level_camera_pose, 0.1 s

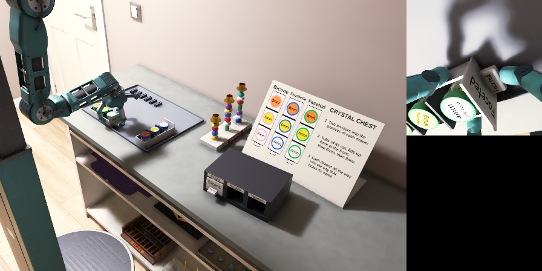R -348 848 1323, -15 98 14, -24 10 -97, 64, tips 0 -40 152, 35 20 152, -35 20 154. Base. Camera 1728, 2 57 82, 100 -3 0
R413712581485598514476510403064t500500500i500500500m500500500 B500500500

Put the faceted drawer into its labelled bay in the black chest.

R413708581485598514476510403049t500514496i488493497m510494498
